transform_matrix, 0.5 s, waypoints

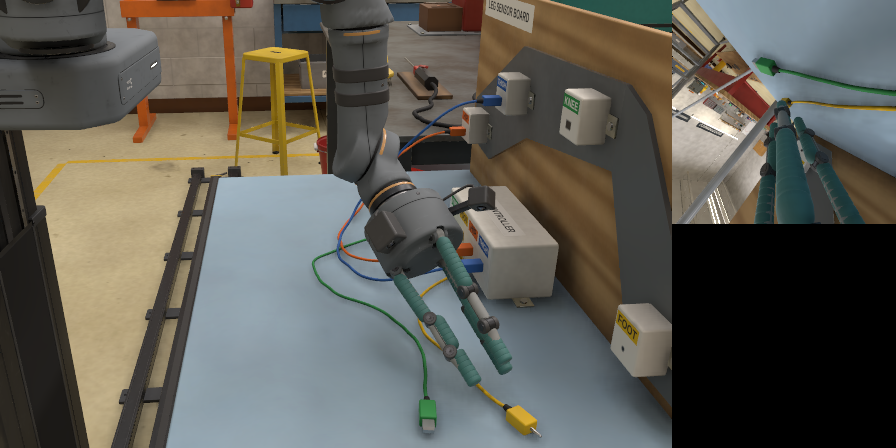R 576 -297 47, 41 -76 -51, -24 45 -86, 32. Base. Camera 414 -881 460, 1 91 -40, 100 -1 0
matrix: -0.883 -0.237 0.406 0.576 -0.470 0.450 -0.759 -0.297 -0.003 -0.861 -0.509 0.047; gripper: 0.032
base: 0.000 0.000 0.000

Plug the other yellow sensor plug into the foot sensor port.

matrix: -0.882 -0.243 0.403 0.596 -0.471 0.448 -0.760 -0.330 0.004 -0.861 -0.509 0.023; gripper: 0.024
